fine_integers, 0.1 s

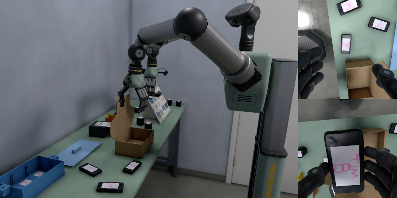R 527 -47 340, 0 0 -100, 1 100 0, 51, tips 0 -36 145, 23 33 146, 0 33 146, -23 33 146. L 522 291 342, 8 1 -100, 98 -15 8, 77, tips 0 49 145, 23 -46 147, 0 -46 147, -23 -46 147. Base. Camera 177 1245 616, 26 -94 -23, -96 -28 3
52699,-4703,34028,-168,-31384,44,5112,0,-3607,14492,2303,3276,14636,0,3275,14636,-2303,3274,14636,52152,29130,34171,23483,20107,1022,7688,0,4856,14519,2303,-4602,14683,0,-4602,14683,-2303,-4603,14682,0,0,0

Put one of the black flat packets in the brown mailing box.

54725,-3435,29236,-165,-31387,43,3629,0,-2256,14268,2303,2520,14529,0,2519,14529,-2303,2517,14529,52584,28570,30748,23561,20175,773,7756,0,4882,14559,2303,-4637,14683,0,-4637,14683,-2303,-4637,14683,15,-17,-1
